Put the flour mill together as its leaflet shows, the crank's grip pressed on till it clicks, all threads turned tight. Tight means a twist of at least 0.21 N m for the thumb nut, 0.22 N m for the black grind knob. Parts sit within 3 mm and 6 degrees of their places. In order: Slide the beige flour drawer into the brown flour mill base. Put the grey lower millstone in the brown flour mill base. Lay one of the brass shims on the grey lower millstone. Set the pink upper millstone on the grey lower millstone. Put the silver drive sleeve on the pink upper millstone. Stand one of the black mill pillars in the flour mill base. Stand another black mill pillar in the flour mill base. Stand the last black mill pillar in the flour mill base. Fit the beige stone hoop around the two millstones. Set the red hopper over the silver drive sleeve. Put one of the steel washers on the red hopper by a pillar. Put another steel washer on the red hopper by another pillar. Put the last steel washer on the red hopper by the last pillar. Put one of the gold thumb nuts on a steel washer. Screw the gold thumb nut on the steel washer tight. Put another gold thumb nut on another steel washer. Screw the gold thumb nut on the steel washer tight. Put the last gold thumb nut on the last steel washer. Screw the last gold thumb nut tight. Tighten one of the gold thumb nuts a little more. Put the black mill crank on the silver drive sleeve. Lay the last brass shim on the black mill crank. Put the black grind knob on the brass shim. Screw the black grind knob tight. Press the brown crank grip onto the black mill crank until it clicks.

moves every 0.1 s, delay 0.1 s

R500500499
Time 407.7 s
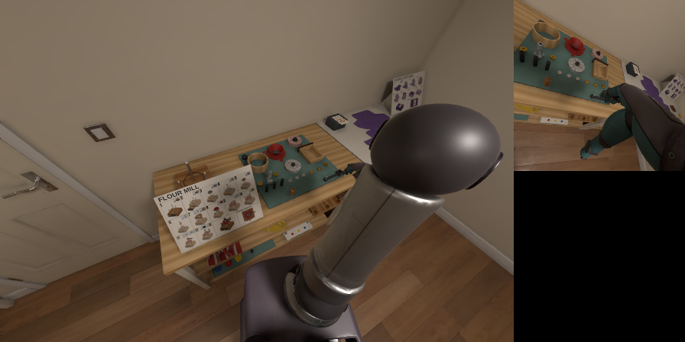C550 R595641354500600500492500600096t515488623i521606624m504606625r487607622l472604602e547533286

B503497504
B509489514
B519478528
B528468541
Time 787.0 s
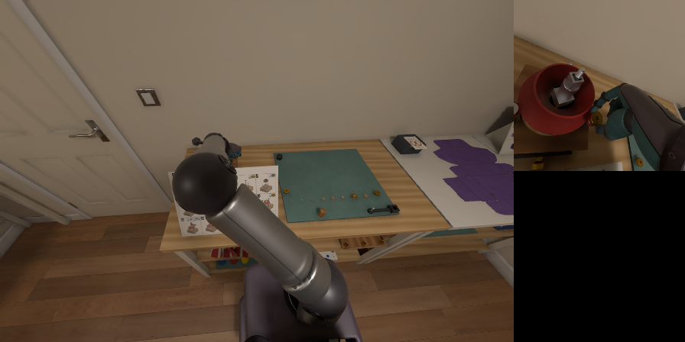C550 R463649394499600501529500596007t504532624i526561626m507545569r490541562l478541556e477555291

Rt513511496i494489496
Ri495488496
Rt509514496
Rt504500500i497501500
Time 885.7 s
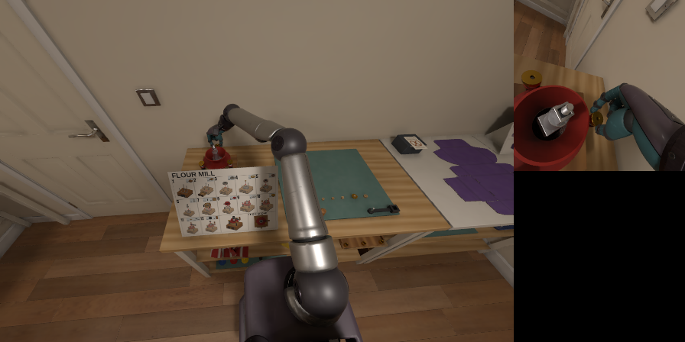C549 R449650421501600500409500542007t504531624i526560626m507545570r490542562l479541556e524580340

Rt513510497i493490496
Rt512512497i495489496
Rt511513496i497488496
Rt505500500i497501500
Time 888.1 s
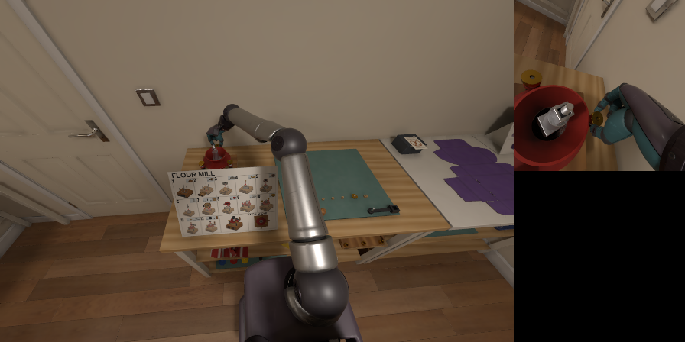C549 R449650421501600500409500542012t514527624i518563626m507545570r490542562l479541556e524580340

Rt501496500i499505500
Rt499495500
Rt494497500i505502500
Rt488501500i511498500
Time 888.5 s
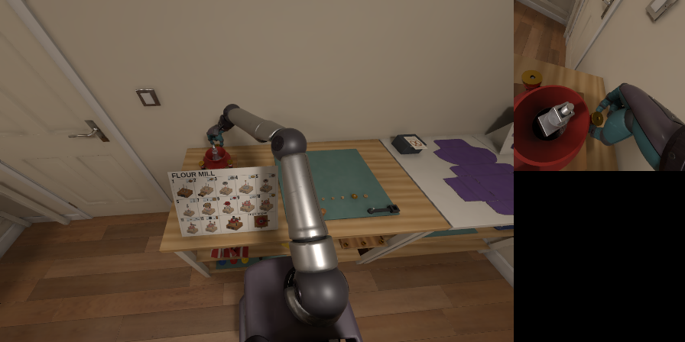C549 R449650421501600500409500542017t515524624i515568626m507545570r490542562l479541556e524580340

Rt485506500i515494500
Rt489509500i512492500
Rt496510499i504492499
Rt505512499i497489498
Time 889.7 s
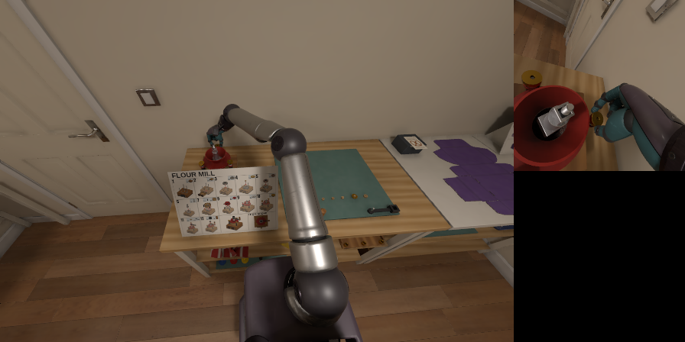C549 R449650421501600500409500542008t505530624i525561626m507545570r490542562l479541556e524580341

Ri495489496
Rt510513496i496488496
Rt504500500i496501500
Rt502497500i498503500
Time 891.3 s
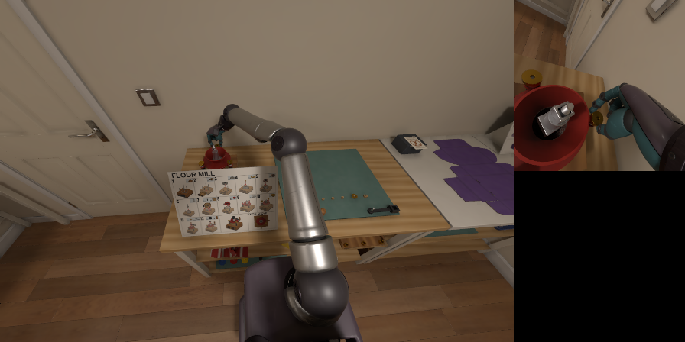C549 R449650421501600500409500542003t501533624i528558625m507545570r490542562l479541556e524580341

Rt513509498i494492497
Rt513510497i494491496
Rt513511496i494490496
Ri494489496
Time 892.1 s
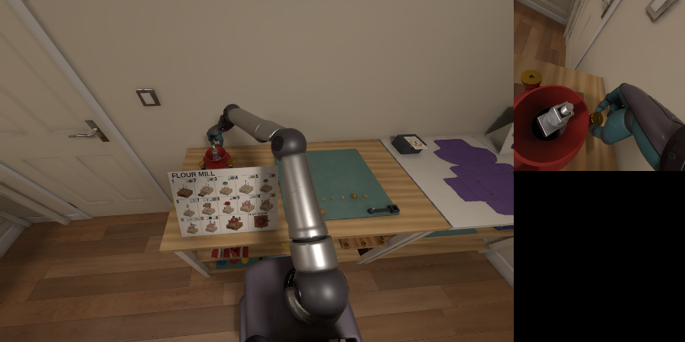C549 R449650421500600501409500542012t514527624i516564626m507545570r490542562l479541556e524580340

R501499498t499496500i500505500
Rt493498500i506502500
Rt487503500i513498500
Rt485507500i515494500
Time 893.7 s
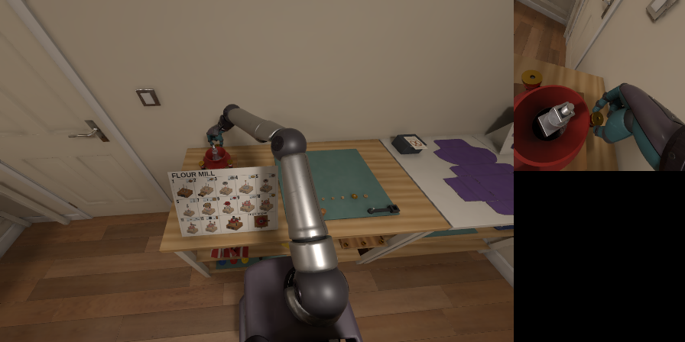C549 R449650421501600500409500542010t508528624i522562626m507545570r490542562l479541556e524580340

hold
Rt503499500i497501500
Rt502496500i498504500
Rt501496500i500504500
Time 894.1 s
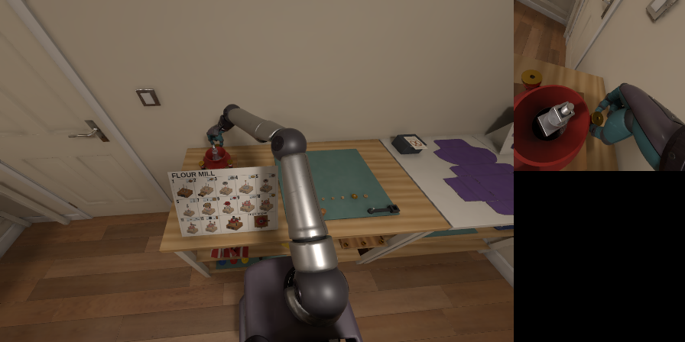C549 R449650421501600500409500542013t514527624i516565626m507545570r490542562l479541556e524580340

Rt496497500i504503500
Rt489501500i510499500
Rt485505500i514495500
Rt486508500i513493500
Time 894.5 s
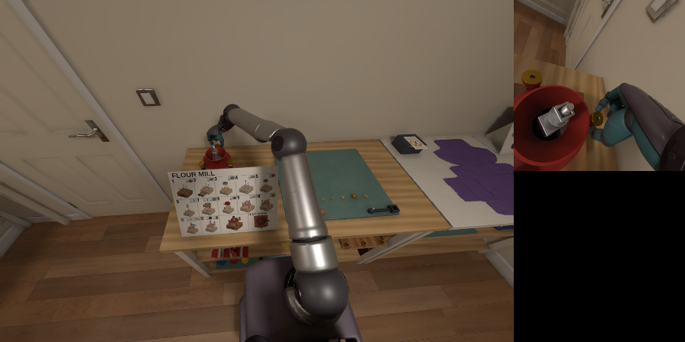C549 R449650421501600500409500542018t511523624i519568626m507545570r490542562l479541556e524580341

Rt494509500i506492500
Rt503511499i498489498
Rt510513499i493487497
Rt512509499
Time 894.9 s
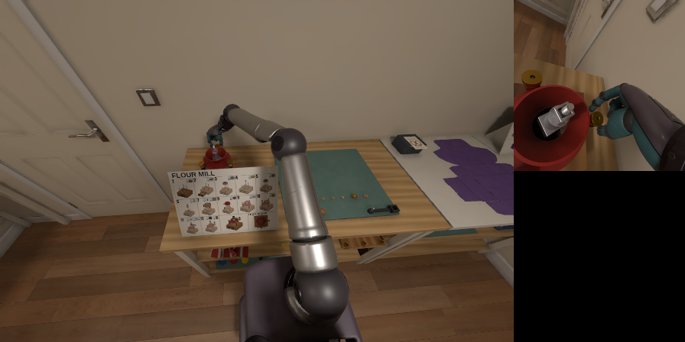C549 R449650421501600500409500542005t499532624i530559626m507545570r490542562l479541556e524580341

hold
Rt511508499i494492497
Rt511508498i493492496
Rt512509497
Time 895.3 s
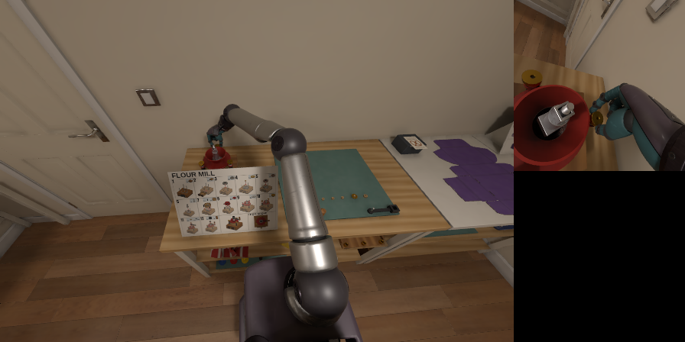C549 R449650421501600500409500542005t503531625i528558626m507545570r490542562l479541556e524580341

Rt512511497i493491496
Rt512512496i494490496
Ri494490496
Rt509514496
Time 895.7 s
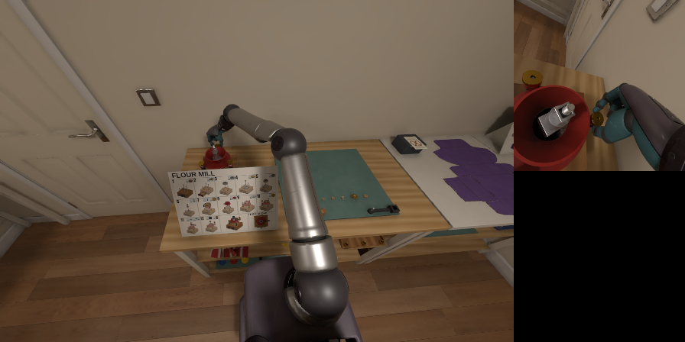C549 R449650421501600500409500542011t510527625i521562626m507545570r490542562l479541556e524580341

Rt503501500i497501500
Rt501498500i499503500
Rt500496500i499505500
Rt497497499i502503499
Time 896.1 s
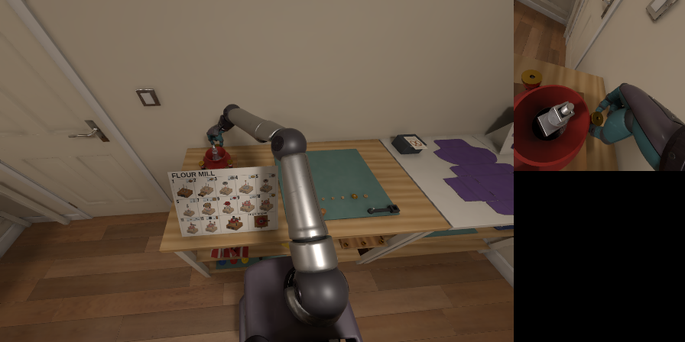C549 R449650421501600500409500542014t516526625i516566626m507545570r490542562l479541556e524580340

Rt492499499i508501499
Rt486503500i513497500
Rt485507500i514493500
Rt491508500i509492500
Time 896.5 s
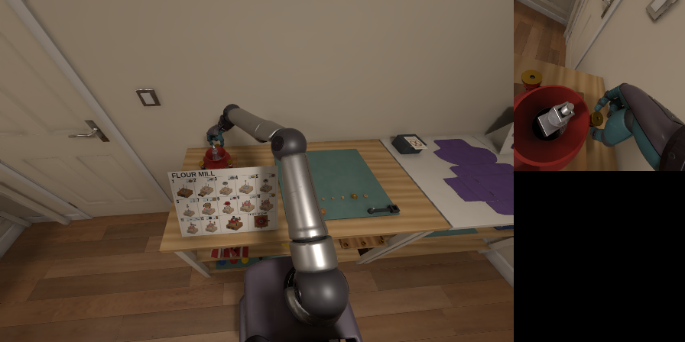C549 R449650421501600500409500542016t505524624i526567625m507545570r490542562l479541556e524580341

Rt500510499i501490499
Rt507512499i494488498
Rt510513499i493487497
Rt510508499i494491497
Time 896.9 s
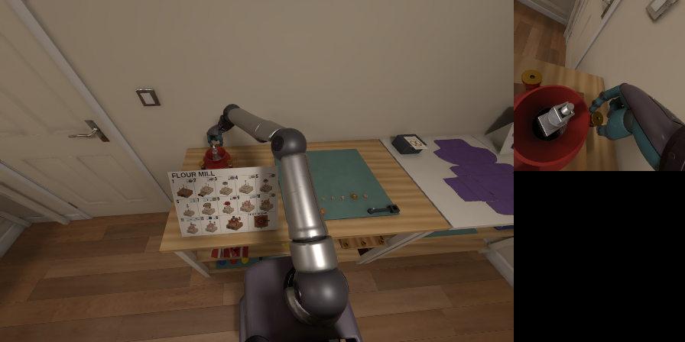C549 R449650421501600500409500542004t501533624i530558625m507545570r490542562l479541556e524580341

Rt511508499i495492497
Rt511508498i494492496
Rt512508498i494492496
Rt512509497i493492496
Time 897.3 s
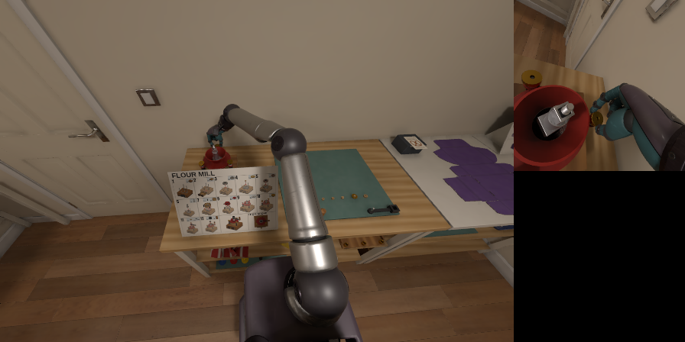C549 R449650421501600500409500542006t504531624i527559626m507545570r490542562l479541556e524580341

Rt513510497i493491496
Rt512511496i493490496
Rt511513496
hold
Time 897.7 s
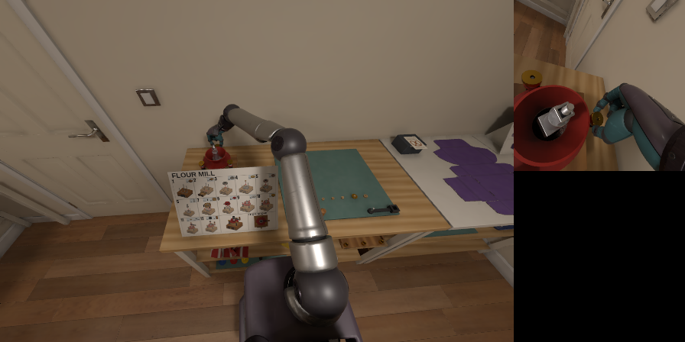C549 R449650421501600500409500542012t512527624i518563626m507545570r490542562l479541556e524580341

Rt503499500i498502500
Rt502496500i499505500
Rt500496500i500504500
Rt494497500i505502500
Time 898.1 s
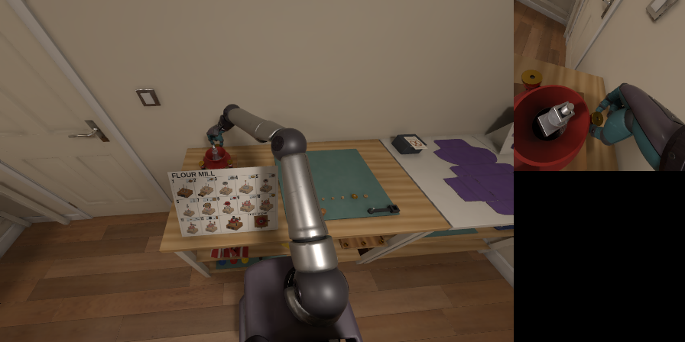C549 R449650421501600500409500542015t515526624i515566626m507545570r490542562l479541556e524580340

Rt488501500i512498500
Rt485506500i515494500
Rt488508500i511492500
Rt496509500i504492499
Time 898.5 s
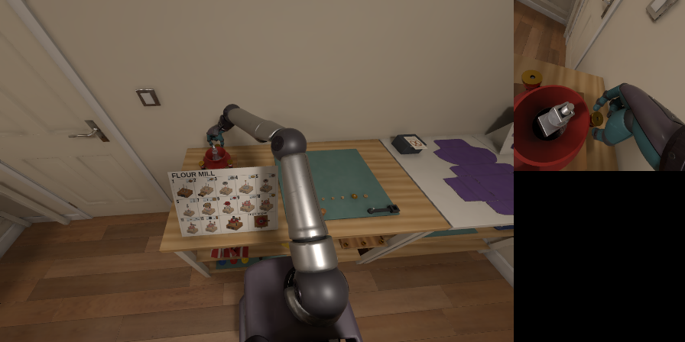C549 R449650421501600500409500542016t505525624i526566626m507545570r490542562l479541556e524580341

Rt504511499i496489498
Rt510513498i493487496
Rt511509499i494491497
R501499499t511508499
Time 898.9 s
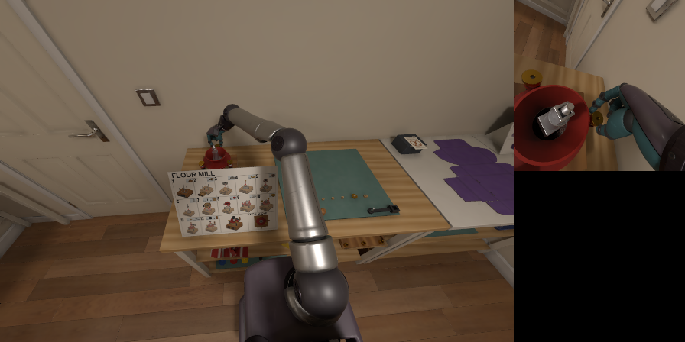C549 R449650421501600500409500542004t501533624i529557625m507545570r490542562l479541556e524580341

Rt511508499i494492497
Rt511509498i494492497
Rt512510497i493492496
Rt512511497i493491496
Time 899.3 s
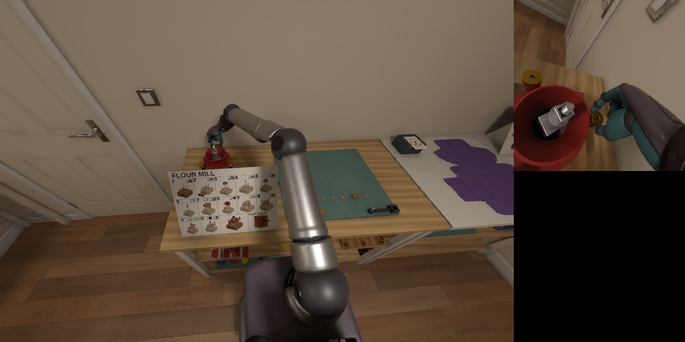C549 R449650421501600500409500542007t504530625i526559626m507545570r490542562l479541556e524580341

Rt512512496i494490496
Rt510513496i495489496
Rt508514496
Rt503500500i497501500
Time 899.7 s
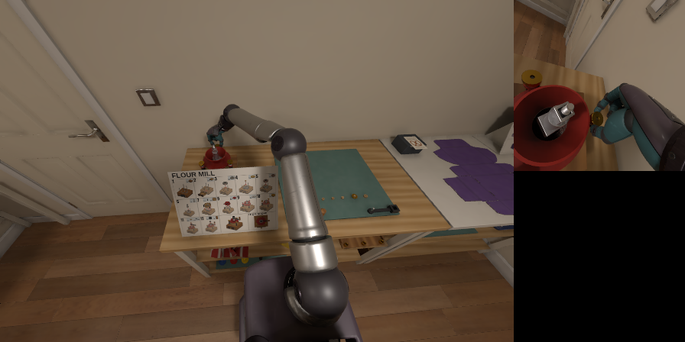C549 R449650421501600500409500542012t513527625i518563626m507545570r490542562l479541556e524580341

Rt501497500i499504500
Rt500496500i499505500
Rt496497500i503503500
Rt490500499i509500500
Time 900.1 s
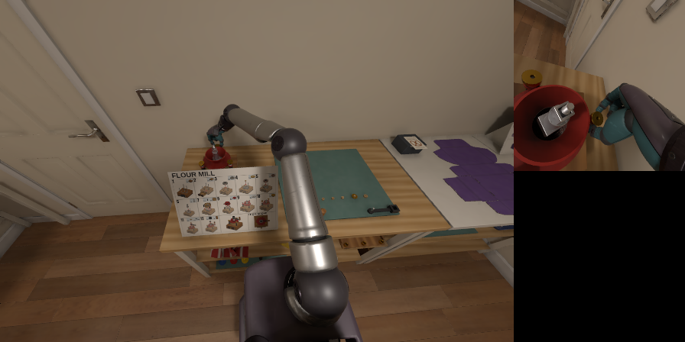C549 R449650421501600500409500542016t516525625i515567626m507545570r490542562l479541556e524580341

Rt485504500i514495500
Rt486507500i514493500
Rt492508500i507492500
Rt502511499i499490498
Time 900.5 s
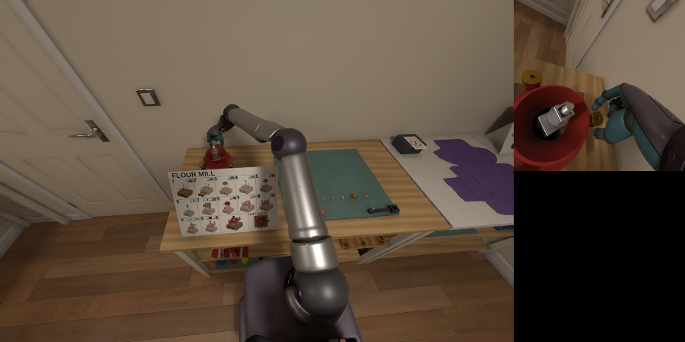C549 R449650421501600500409500542011t500528625i531563626m507545570r490542562l479541556e524580341

Rt508513499i493487497
Rt510512498i493488496
Rt511508499i495491497
Rt511507499i495492497
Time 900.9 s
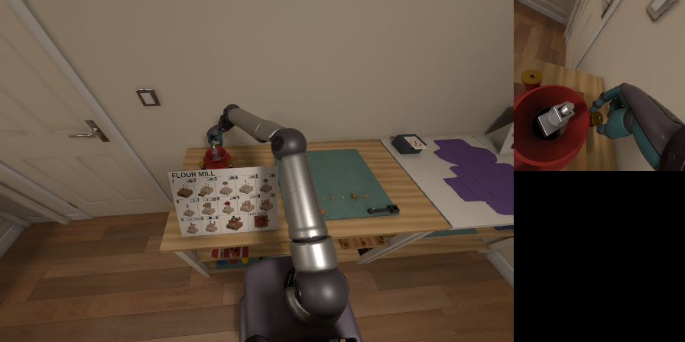C549 R449650421501600500409500542003t501533624i529558626m507545570r490542562l479541556e524580341

Rt512507498i494492496
Rt512508498i493492496
Rt512509497i493491496
Rt513510497i494490496
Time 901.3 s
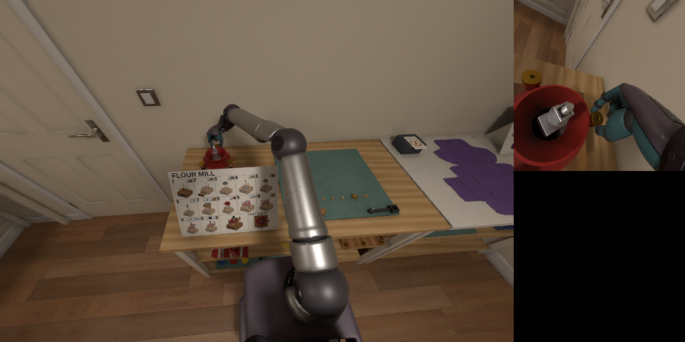C549 R449650421501600500409500542007t505530624i525561626m507545570r490542562l479541556e524580341

Ri495489496
Rt511513496i496488496
hold
Rt503498500i497502500
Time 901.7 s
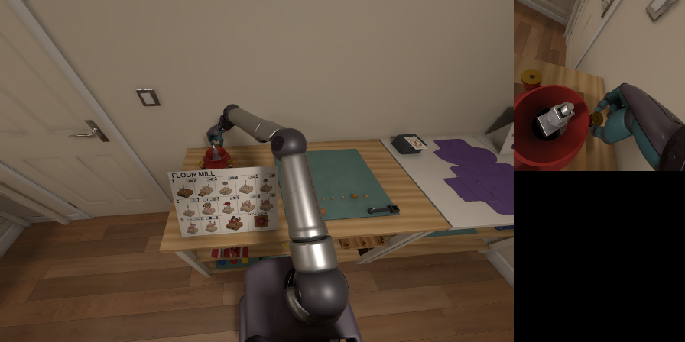C549 R449650421501600500409500542012t512527624i518564626m507545570r490542562l479541556e524580340

Rt501495500i499505500
Rt499496500i501504500
Rt493498500i507502500
Rt487503500i512498500
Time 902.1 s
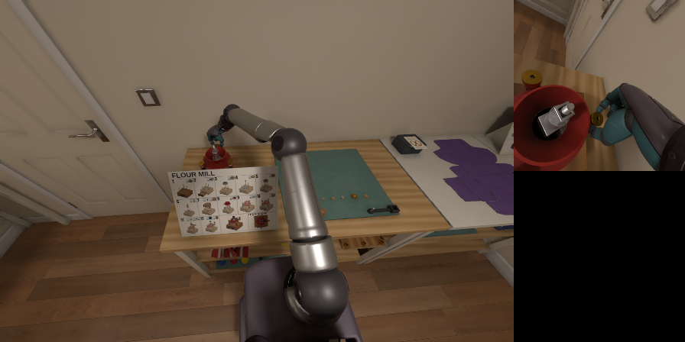C549 R449650421501600500409500542018t515524624i515568626m507545570r490542562l479541556e524580341

Rt485507500i515494500
Rt489508500i510492500
Rt498509500i503491499
Rt506512499i495488497
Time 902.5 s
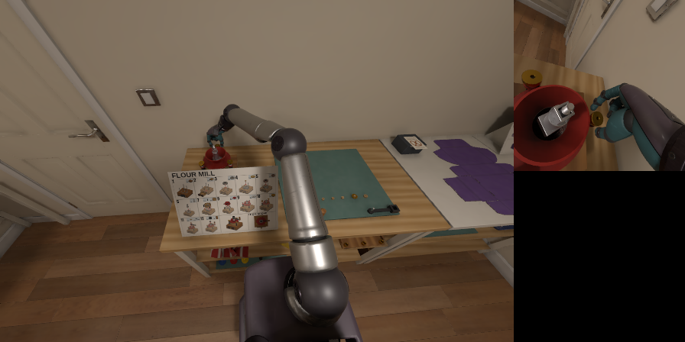C549 R449650421501600500409500542011t500528625i531563626m507545570r490542562l479541556e524580341

Rt510513498i493487496
Rt511508499i494491497
Rt511508499
Rt512508499i494492497
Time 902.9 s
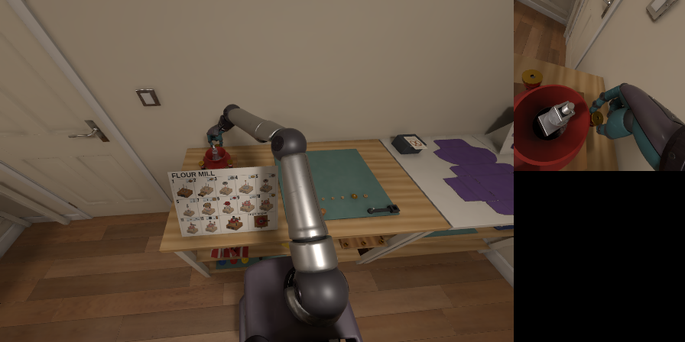C549 R449650421501600500409500542003t501533624i529558625m507545570r490542562l479541556e524580341

Rt512509498i494492497
Rt512510497i493492496
Rt512511497i493491496
Rt512512496i494490496
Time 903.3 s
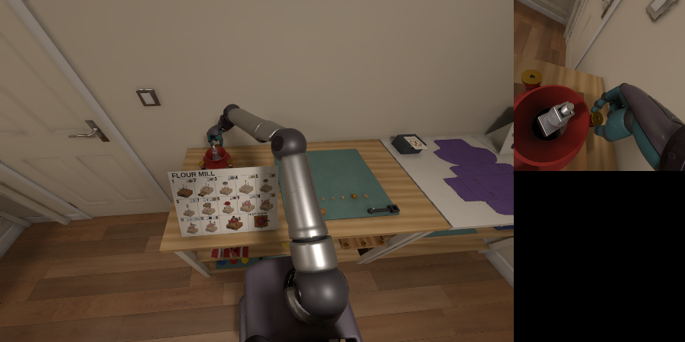C549 R449650421501600500409500542009t506529625i524561626m507545570r490542562l479541556e524580341

Ri495489496
Rt509513496
Rt503499500i497501500
Rt501496499i499504500
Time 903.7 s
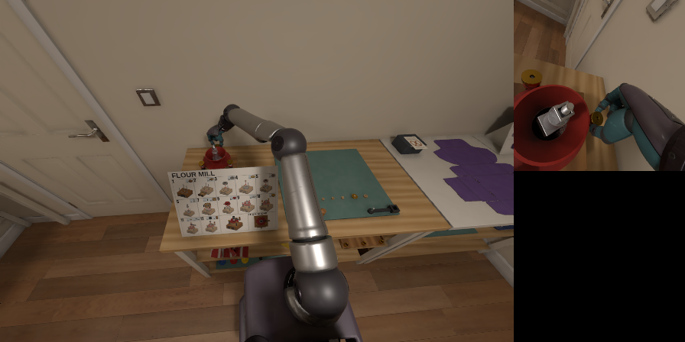C549 R449650421501600500409500542012t515527625i516564626m507545570r490542562l479541556e524580340

Rt500495499i500505500
Rt495497500i504503500
Rt489501500i510499500
Rt485505500i515495500
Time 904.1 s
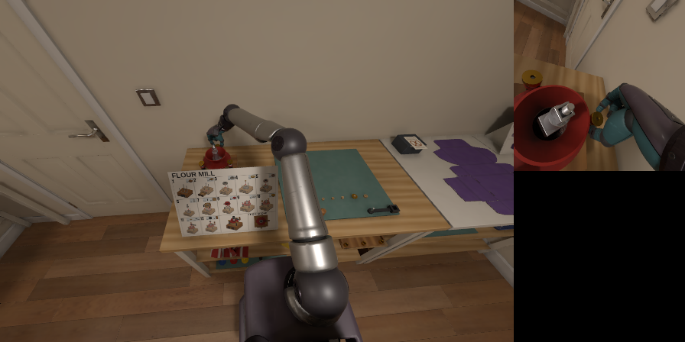C549 R449650421501600500409500542019t515523624i516568626m507545570r490542562l479541556e524580341

Rt486508500i513493500
Rt494509500i506492499
Rt503511499i497489498
Rt510513499i493487497
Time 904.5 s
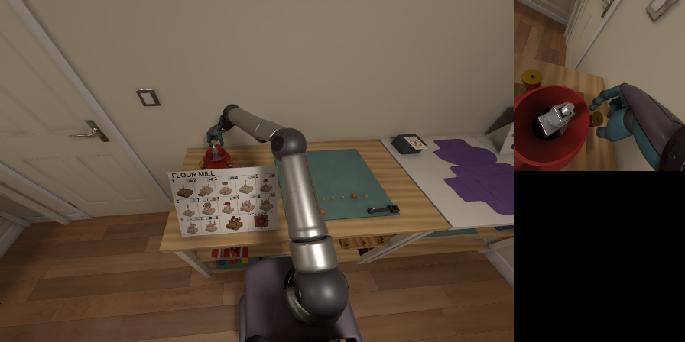C549 R449650421501600500409500542009t498530624i532562626m507545570r490542562l479541556e524580341

Rt512508499
Ri495491497
Rt511508499i495492497
Rt511508498i493492496
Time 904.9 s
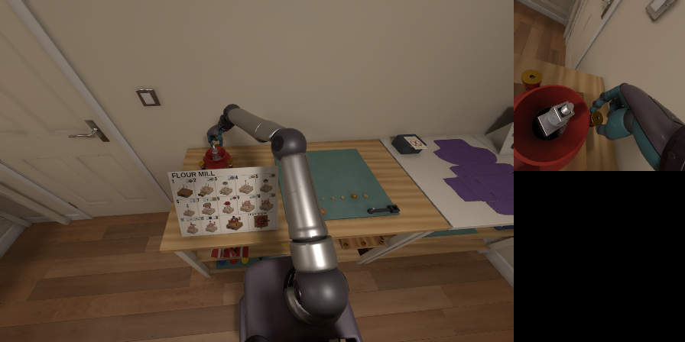C549 R449650421501600500409500542004t502533624i529558626m507545570r490542562l479541556e524580341

Rt512509498
Rt513509497i493491496
Rt513511497i494490496
Rt512512496i494489496
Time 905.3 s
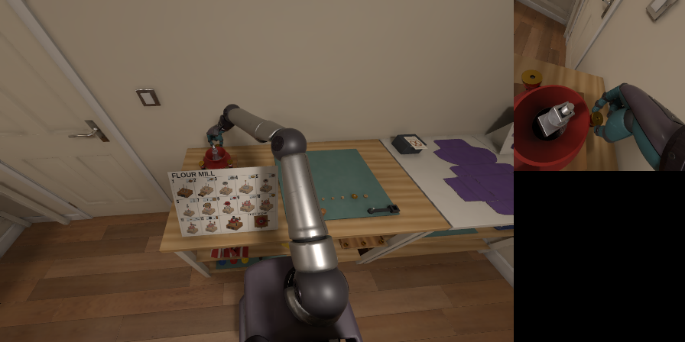C549 R449650421501600500409500542009t506529624i523562626m507545570r490542562l479541556e524580341

Rt510513496
Rt505500500i497500500
Rt503497500i499503500
Rt501496500i499505500
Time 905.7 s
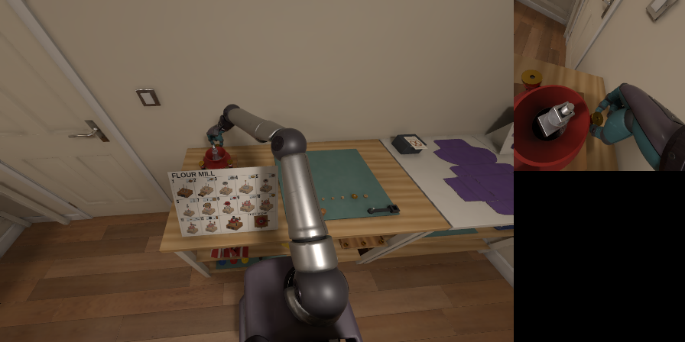C549 R449650421501600500409500542013t514527624i516564626m507545570r490542562l479541556e524580341

Rt498497499i502503499
Rt492499500i508501500
Rt486503500i513496500
Rt485507500i514493500
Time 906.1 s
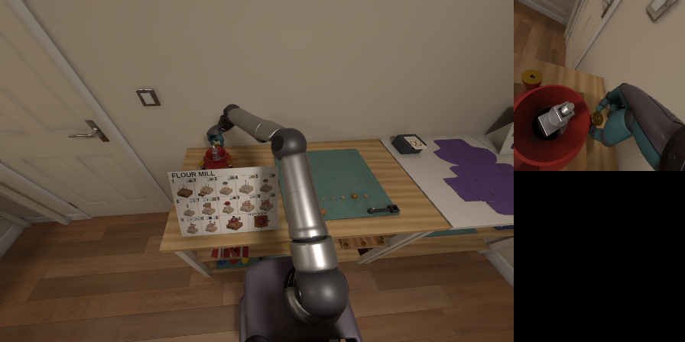C549 R449650421501600500409500542018t511523624i520568626m507545570r490542562l479541556e524580341

Rt491508500i509492500
Rt500510500i501491499
Rt507512499i494488497
Rt510513498i492487496
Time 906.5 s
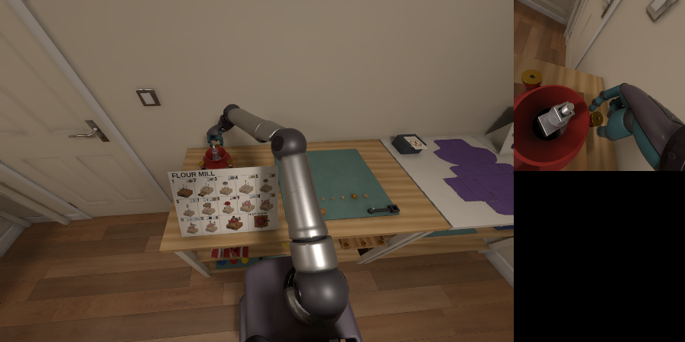C549 R449650421501600500409500542006t499531624i531560626m507545570r490542562l479541556e524580341

Rt511508499i494491497
R501499499i495492497
Rt511508499i494492497
Rt512509497i494492496
